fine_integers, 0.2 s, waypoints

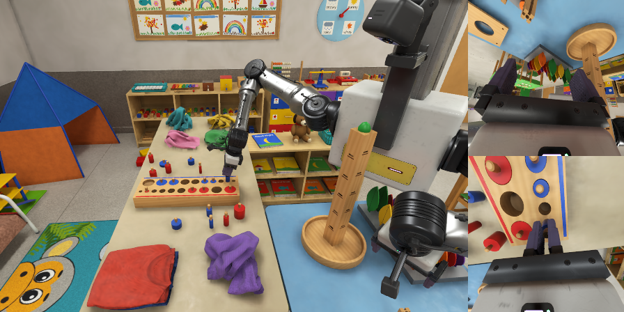R 217 -531 107, 20 -19 -96, -70 -71 0, 11. L 381 162 287, -40 7 -91, -18 -98 0, 94. Base. Camera 885 141 754, -63 -59 -51, -69 73 0
21749,-53095,10664,27848,-11426,3939,1063,38104,16165,28717,-30299,2705,6398,9400,0,0,0

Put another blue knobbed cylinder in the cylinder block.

21758,-53106,9521,27831,-11440,3949,0,38112,16167,28724,-30298,2706,6397,9400,11,-4,-2
